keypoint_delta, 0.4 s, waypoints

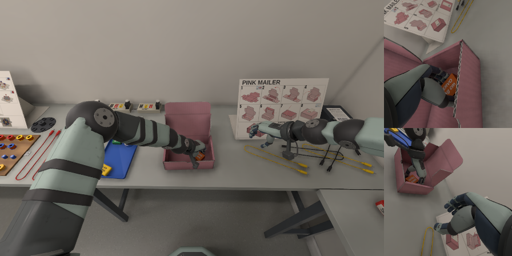R 249 472 372, -11 98 15, -61 -18 77, 40, tips 13 13 105, 17 65 105, 3 66 105, -10 66 102. L 29 629 403, 0 100 1, -69 1 -72, 40, tips 13 -12 104, 18 -65 106, 3 -65 105, -10 -64 103. Base. Head 0 47. Camera 1447, 0 73 68, 100 0 0

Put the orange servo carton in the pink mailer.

R500500501502501496497500503t500500500i500500500m500500500r499500500 L499501500493499492508499508t500507500i500492500m500493500r500492500 B500500500
